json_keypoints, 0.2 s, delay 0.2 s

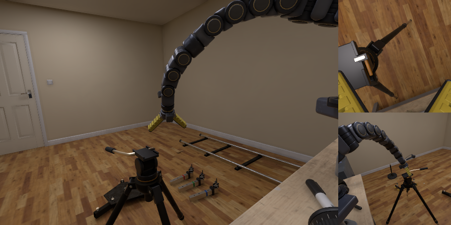R 213 518 940, 41 13 -90, 34 -94 2, 88. Camera -409 387 1121, 96 19 -18, 18 -98 -5
{"arm": {"points": [162.9, 501.7, 1047.9, 194.2, 568.6, 938.9, 230.9, 466.9, 940.7]}}

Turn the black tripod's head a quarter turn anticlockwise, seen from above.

{"arm": {"points": [106.5, 517.7, 1007.2, 124.7, 582.5, 894.1, 189.8, 497.4, 907.4]}}
